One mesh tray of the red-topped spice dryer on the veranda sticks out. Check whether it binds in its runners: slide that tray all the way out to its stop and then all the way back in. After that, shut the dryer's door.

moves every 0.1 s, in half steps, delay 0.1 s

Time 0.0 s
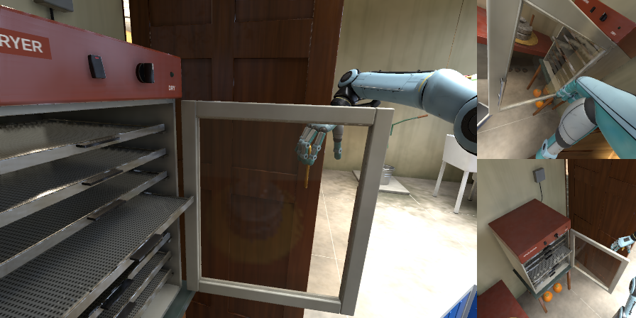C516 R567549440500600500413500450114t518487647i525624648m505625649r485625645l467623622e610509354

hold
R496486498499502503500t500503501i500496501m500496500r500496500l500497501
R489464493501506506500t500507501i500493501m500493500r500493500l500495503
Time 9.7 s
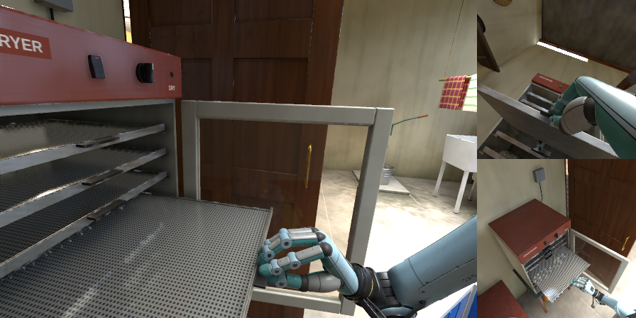C516 R510571337401513491487401499000t519547648i526563650m505564649r485563645l467560630e618506303

R449502512e480514517
R411502522
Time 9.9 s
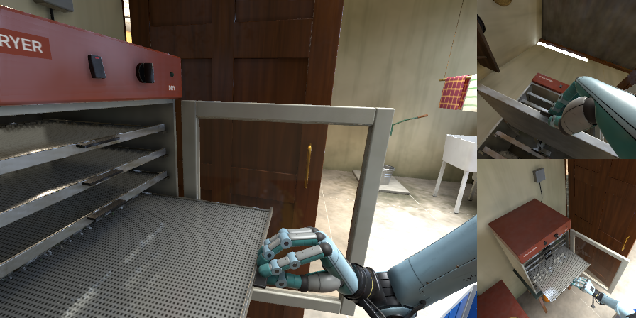C516 R509571337401513491487401499000t519547648i526563650m505564649r485563645l467560630e617507304

R386502530
R365502535
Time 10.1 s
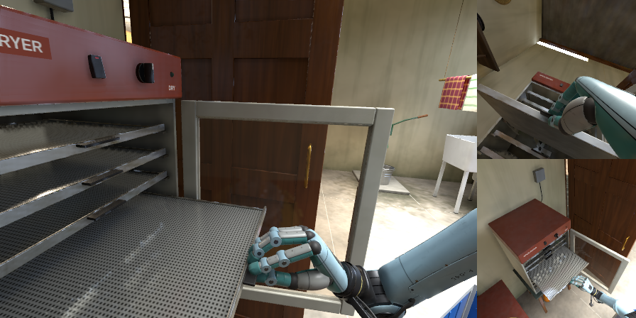C516 R502571339401513491487401499000t519546648i526563650m505564649r485563645l467560630e612508307

R353502538
R349502540
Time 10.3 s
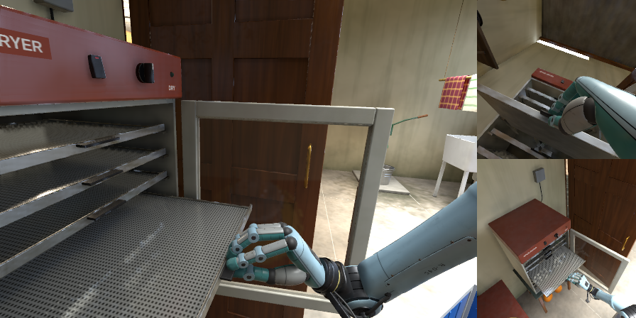C516 R491571342401513491487401499000t519546648i526563650m505564649r485563645l467560630e604509312

R347502539
R347502539i496473487m500494497
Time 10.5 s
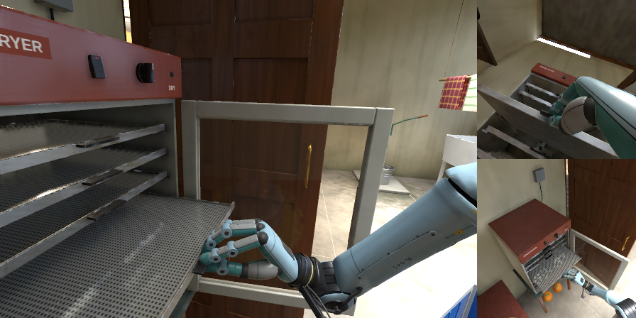C516 R480571345401513491487401498000t519546648i526563650m505564649r485563645l467560630e596511317

R347502539
R349502540499502498500
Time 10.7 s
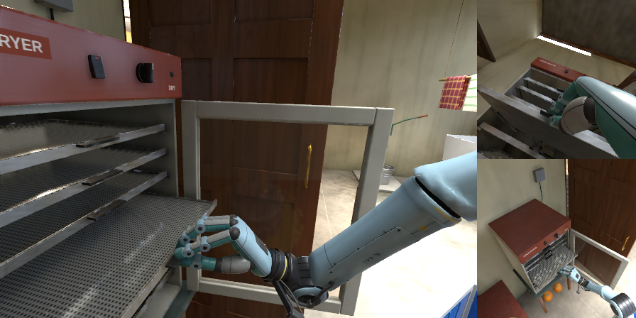C516 R468571348401513491487401498000t519546648i526563650m505564649r485563645l467560630e588514321

R356502536
R373502533
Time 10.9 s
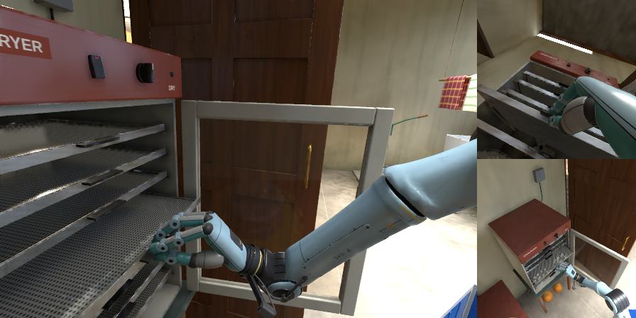C516 R456571351401514491487401499000t519546648i526563650m504564649r485563645l467560630e580516324

R395502527
R423502520
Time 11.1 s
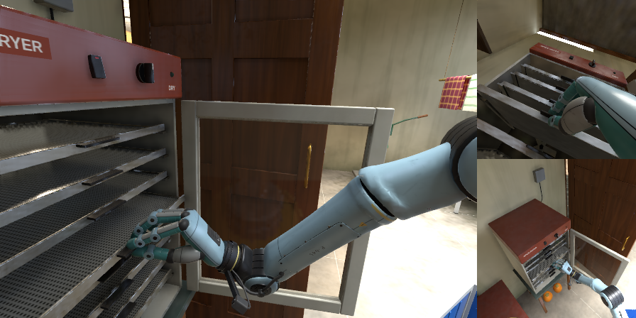C516 R446571354401514491486401499000t518546648i526563650m504564649r485563645l467560630e574519326

R447502513
R469502507
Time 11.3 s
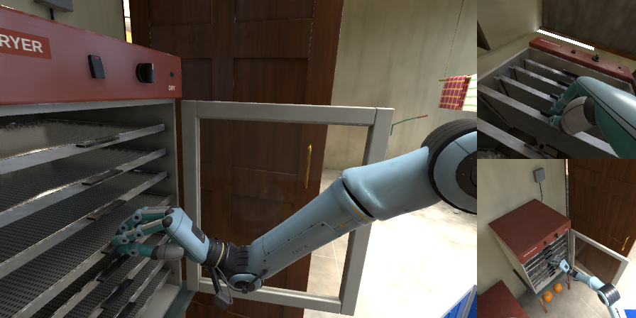C516 R440571355401514491486401499000t519546648i526563650m504564649r485563645l467560630e571520328

hold
hold
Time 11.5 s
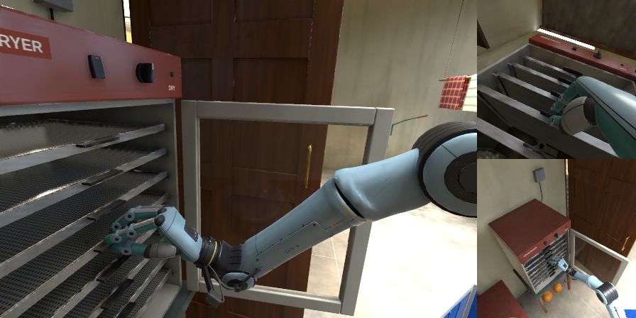C516 R438571356401514491486401499000t518546648i526563650m504564649r485563645l467560630e570521328

hold
R496502500
R491502501
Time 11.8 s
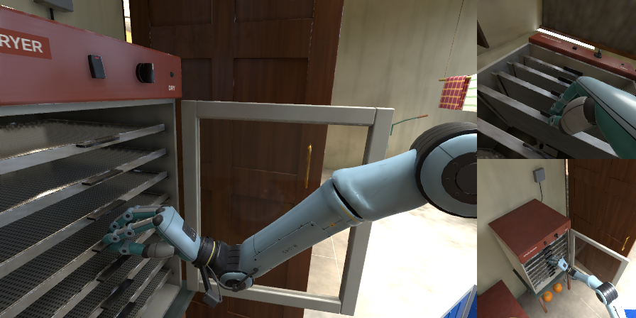C516 R438571356401514491487401499000t519546648i526562650m504564648r486563645l467560630e570521328

R487502501
R481502504
R500502500500500500500
Rt504537482i497478490m501492496
hold
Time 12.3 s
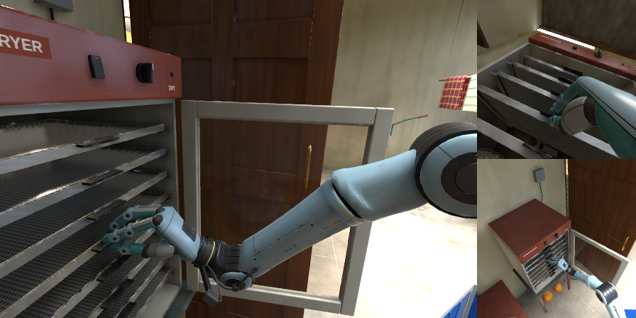C516 R438571356401513491487401499000t519546648i526563650m505564648r486563645l467560630e570521328

hold
R499502498
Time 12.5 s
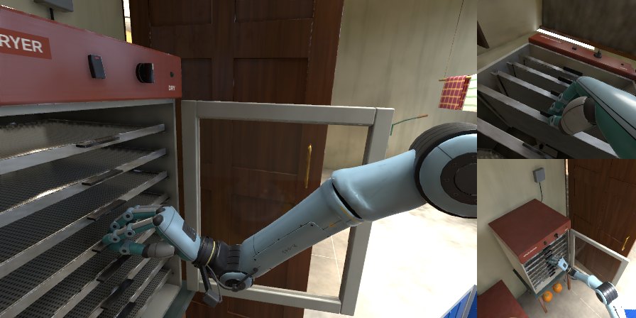C516 R438571356401513491487401499000t519546648i528563650m505564648r486563645l467560630e569521328

hold
Rt502526489i496484493m500494497r500497499
Rt500508497i499495498m500498499r500499500
R501502497t500499500i501500500m500501500r500501500
Ri501500500l500501500
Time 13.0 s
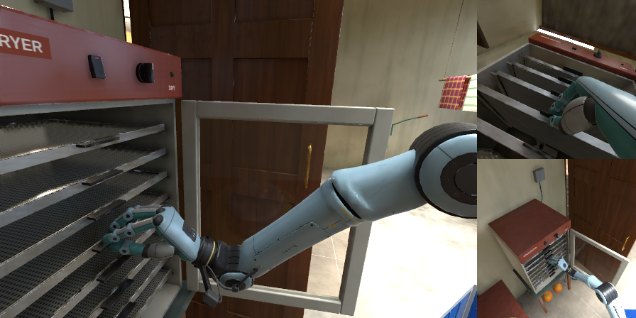C516 R438571356401513491487401499001t519545648i527564650m505564649r485563645l467560630e570521328

R507502496i500501500m500501500r500501500l500502500
R521502492t500499500m500501500r500501500
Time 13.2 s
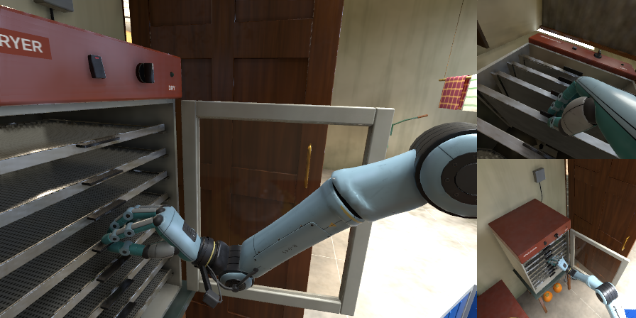C516 R438571356401513491487401499003t519544648i528565651m505565649r485565645l467560630e570521328

R540498488t500497500i500504500m500503500r500503500l500504500
R566492486501500497500t500494500i500511500m500507500r501506500l501507500
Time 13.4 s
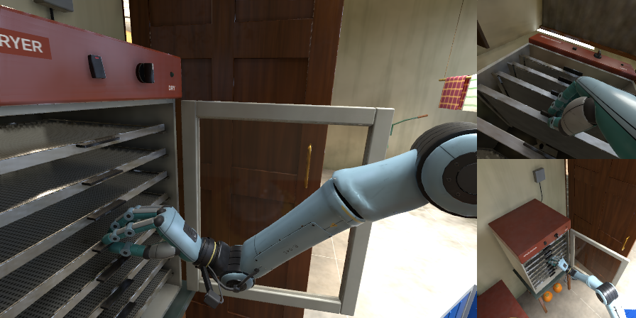C516 R439571355401513491487401499005t519544648i528566651m505567649r485566645l467562630e571520327

R589480485500500496500t500492500i499515500m500510500r500510499l500513500
R610460486499502487500i498508499m500508500l500510500
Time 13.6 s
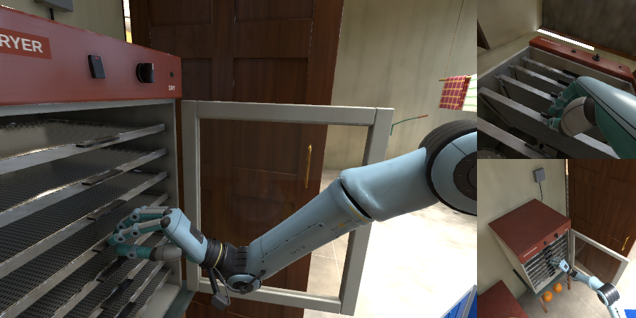C516 R445570354401514491486401499013t519540648i528572651m505570649r486569645l467566630e576518325

R621444489499502479500t499497500i498501499m500503500l500508500
R629428494500502472500i498497499l500506500
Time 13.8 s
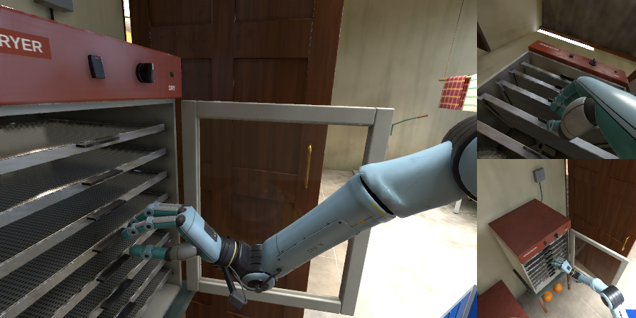C516 R453568353402517492483401499023t519536648i526578650m505576649r485575644l467574630e587513321

R631422497500504468500l500504500
R630416500500504465500
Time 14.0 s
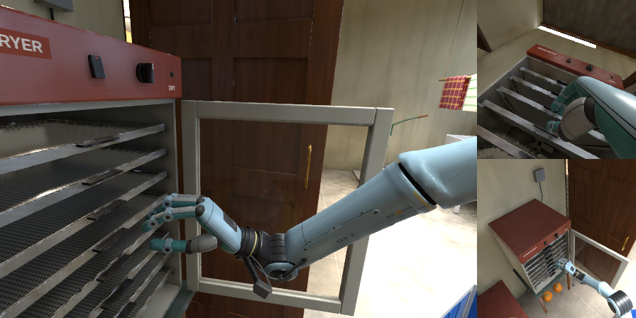C516 R464562353403524492476403499022t518536648i525576650m505576649r485576644l467577630e600508314

R629414503500504465500
R627412506499504463500
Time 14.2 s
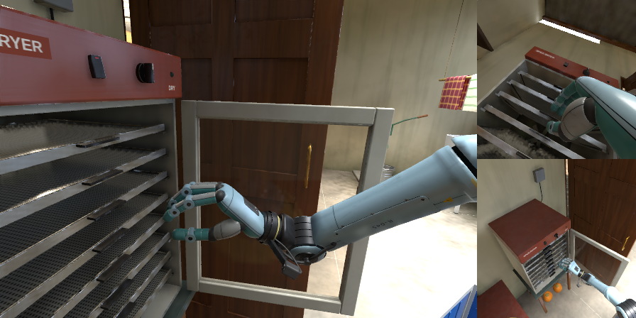C516 R474556353406533493467406500022t518536648i525576650m505575649r485576644l467578630e613504306

R625410507499506463500
R623408508500506461500
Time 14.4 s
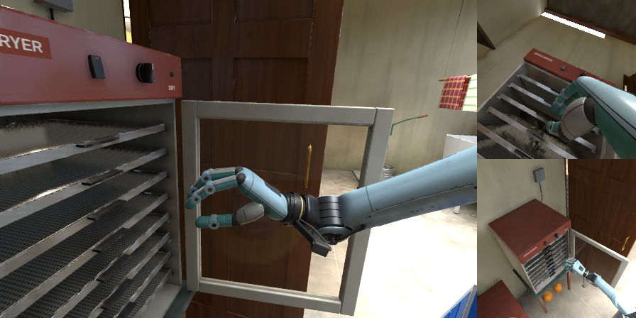C516 R484549354409542494458409500022t518536648i525576650m505575649r485576644l467578630e625503297

R624408510500506461500
R621406512500506461500
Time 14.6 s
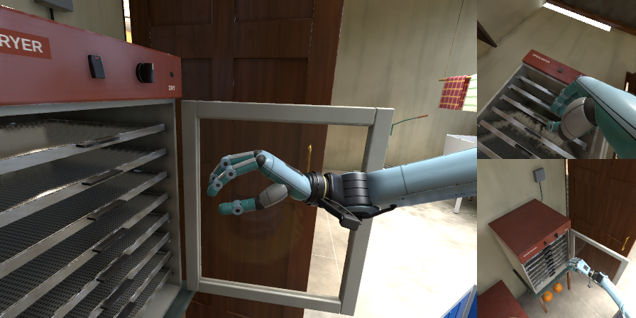C516 R494543354414551495449414501022t518536648i525576650m505575649r485576644l467578630e633503287

R622406514500506461500
R619404516500506461500
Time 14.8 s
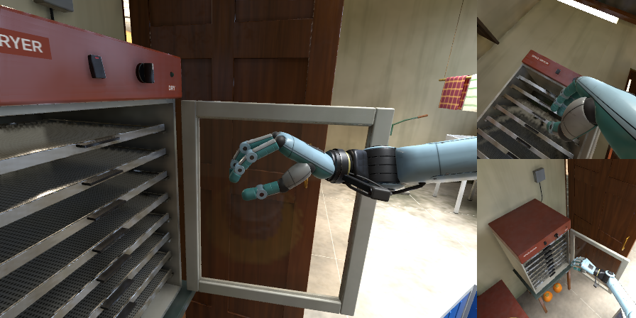C516 R504536355420560496440420502022t518536648i525576650m505575649r485576644l467578630e638504279

R618404519501506458500
R616404520501506458500
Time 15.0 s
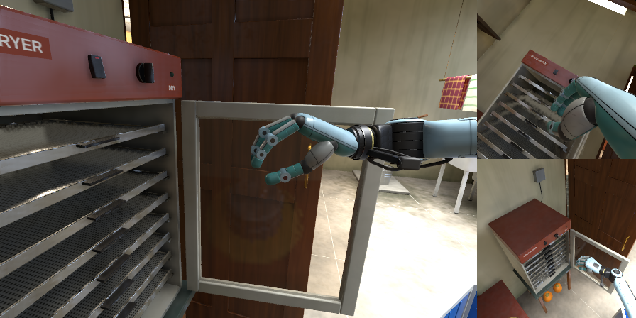C516 R514528357426567497432426503022t518536648i525576650m505575649r485576644l467578630e639504272

R614402523499506459500
R610402528499504459500
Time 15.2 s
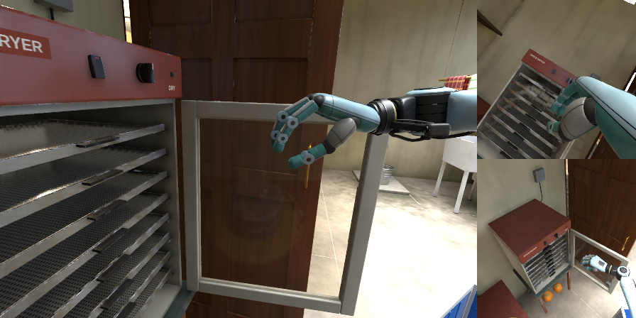C516 R524521358434575498425434504022t518536648i525576650m505575649r485576644l467578630e637505267

R606402537499504459500
R598400551499504459500
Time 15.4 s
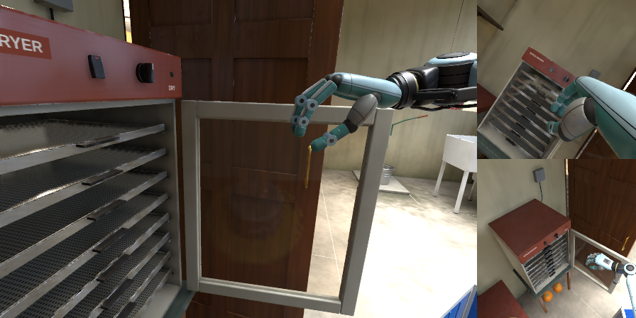C516 R533513361442582499418442505022t518536648i525576650m505575649r485576644l467578630e634504267

R588402567499504459500
R571410588497504460500
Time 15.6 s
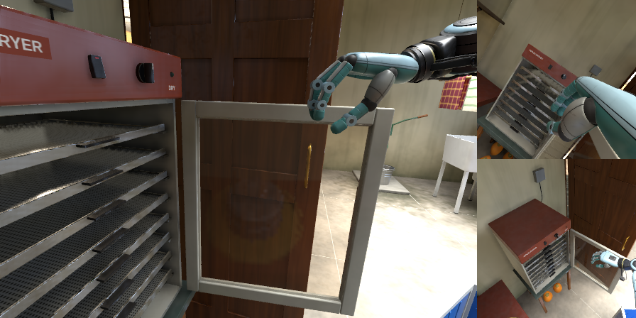C516 R541506365451587500413452506022t518536648i525576650m505575649r485576644l467578630e629502271

R557424608497504460500
R543444628498502462500
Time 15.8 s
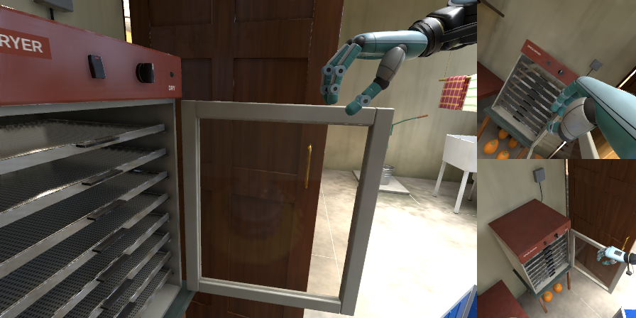C516 R547499372461592501408461508022t518536648i525576650m505575649r485576644l467578630e625499280

R534462640499502463500
R526484647498502464500
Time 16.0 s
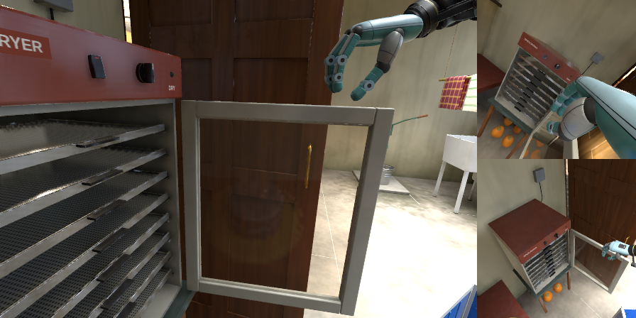C516 R551494382471596501405471509022t518536648i525576650m505575649r485576644l467578630e621498293

R522502647499502466500
R518526640498502469500
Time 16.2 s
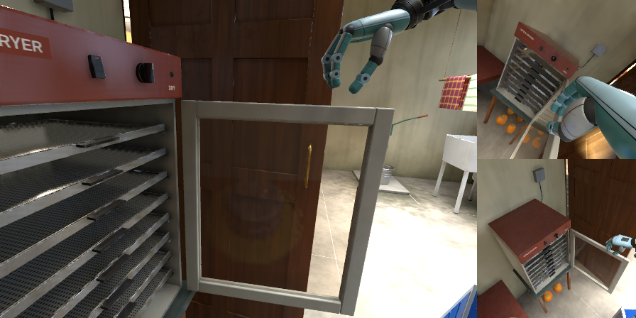C516 R554493393480598501402481511022t518536648i525576650m505575649r485576644l467578630e618497306

R514550626499502470500
R509572594499502475500
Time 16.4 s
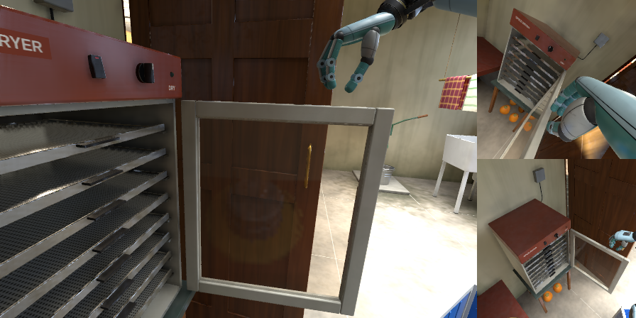C516 R556495404489599500401489512022t518536648i525576650m505575649r485576644l467578630e615498318

R505586560499500479500
R500588516
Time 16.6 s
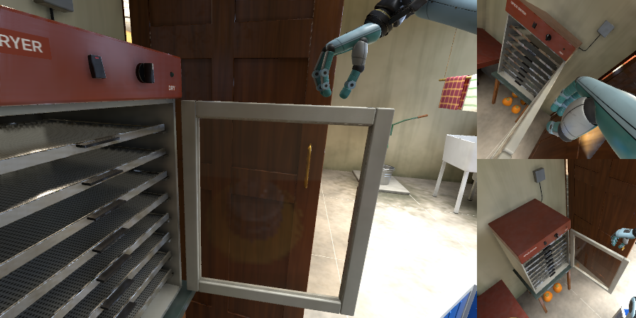C516 R557500412496600500401496512022t518536648i525576650m505575649r485576644l467578630e614499322

R495580480
R490558448
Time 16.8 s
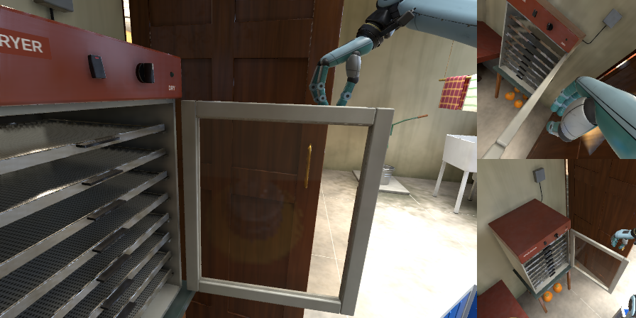C516 R557508413499600499401500512022t518536648i525576650m505575649r485576644l467578630e614499319

R486538425
R484518410
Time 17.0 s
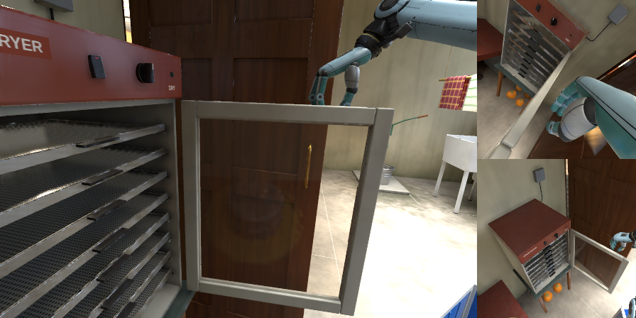C516 R556512409500600500401500512022t518536648i525576650m505575649r485576644l467578630e616498313

R481508397
R474502381500498500500
